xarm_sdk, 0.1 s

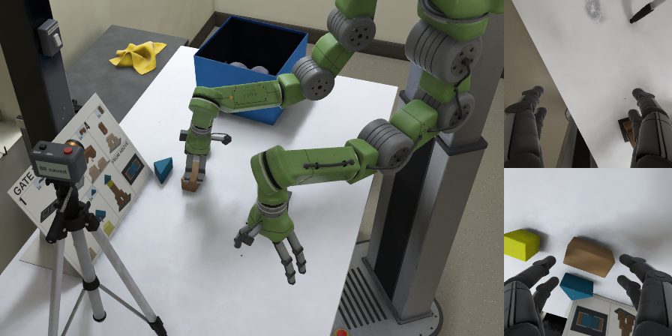R 531 -214 69, 15 -15 -98, 25 96 -11, 94, tips 18 -55 147, 18 55 147, -18 55 147, -18 -56 147. L 479 313 250, 0 0 -100, 54 -84 0, 126, tips 18 74 147, 18 -74 147, -18 -74 147, -18 74 147. Base. Camera 786 1124 1297, -23 -70 -67, -95 30 1
right.set_servo_cartesian([530.9, -213.8, 69.3, -173.5, 10.8, 166.7])
right.set_gripper_position(635)
right.move_thumb(18.4, -55.3, 146.9)
right.move_index(18.4, 54.9, 146.9)
right.move_middle(-18.4, 54.8, 146.9)
right.move_ring(-18.4, -55.6, 147.0)
left.set_servo_cartesian([479.2, 312.7, 250.0, 179.8, 0.0, 32.4])
left.set_gripper_position(850)
left.move_thumb(18.4, 74.0, 146.6)
left.move_index(18.4, -74.1, 146.5)
left.move_middle(-18.4, -74.1, 146.5)
left.move_ring(-18.4, 74.1, 146.5)
base.move(0.0, 0.0, 0.0)

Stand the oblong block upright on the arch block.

right.set_servo_cartesian([531.6, -213.8, 72.4, -171.4, 3.2, 181.0])
right.set_gripper_position(640)
right.move_thumb(18.4, -55.7, 146.5)
right.move_index(18.4, 55.3, 146.9)
right.move_middle(-18.4, 55.2, 146.9)
right.move_ring(-18.4, -55.1, 147.1)
base.move(-0.2, 0.0, 0.0)
